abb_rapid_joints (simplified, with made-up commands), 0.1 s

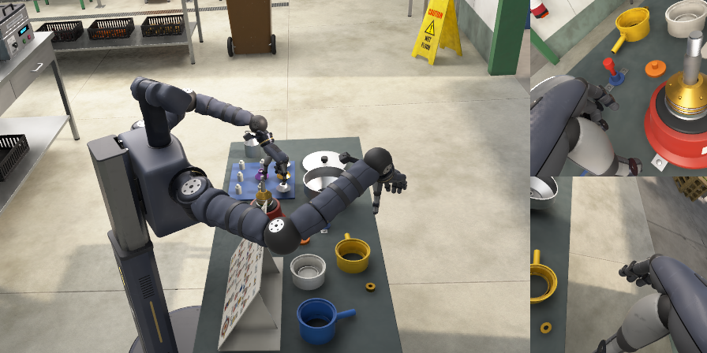R joints 108 75 -86 78 107 -79 -26, 537 -480 364, 0 0 -100, 87 50 0, 96, tips 15 -12 123, 21 106 124, 4 106 125, -13 107 122, -28 104 102. L joints 86 47 -101 100 111 -44 -15, 489 95 135, -26 -14 -96, -48 88 0, 47, tips 16 -4 125, 15 -89 125, 6 -43 74, -10 -40 64, -22 -39 58. Torso joints 637. Base. Camera -336 -1480 1336, 37 74 -55, 87 -49 -7
T_ROB_R: MoveAbsJ [108.5,75.5,-86.4,77.9,106.7,-78.8,-25.5], v10, fine, tool0;
T_ROB_R: g_MoveTo 96.0;
T_ROB_R: Set_thumb [15.0,-12.1,123.1];
T_ROB_R: Set_index [21.1,105.7,124.2];
T_ROB_R: Set_middle [4.0,106.3,125.3];
T_ROB_R: Set_ring [-12.5,106.7,121.6];
T_ROB_R: Set_little [-28.1,104.4,102.2];
T_ROB_L: MoveAbsJ [85.9,47.1,-100.6,100.4,110.8,-43.8,-15.0], v10, fine, tool0;
T_ROB_L: g_MoveTo 46.9;
T_ROB_L: Set_thumb [15.5,-4.4,124.7];
T_ROB_L: Set_index [15.3,-89.1,125.5];
T_ROB_L: Set_middle [6.2,-43.4,73.6];
T_ROB_L: Set_ring [-9.7,-39.9,64.5];
T_ROB_L: Set_little [-21.6,-39.2,58.2];
Set_torso [637.4];
Set_base [0.0,0.0,0.0];

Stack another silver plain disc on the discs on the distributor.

T_ROB_R: MoveAbsJ [108.5,75.4,-86.4,77.9,106.7,-78.8,-25.5], v10, fine, tool0;
T_ROB_R: Set_thumb [14.9,-12.0,123.1];
T_ROB_R: Set_index [21.1,105.6,124.3];
T_ROB_R: Set_ring [-12.6,106.7,121.6];
T_ROB_L: MoveAbsJ [80.7,46.7,-97.6,90.6,115.1,-46.3,-27.1], v400, fine, tool0;
T_ROB_L: g_MoveTo 47.1;
T_ROB_L: Set_thumb [15.4,-4.2,124.7];
T_ROB_L: Set_index [15.3,-89.3,125.5];
T_ROB_L: Set_middle [6.2,-43.4,74.1];
T_ROB_L: Set_ring [-9.7,-40.0,65.8];
T_ROB_L: Set_little [-21.3,-39.3,58.2];
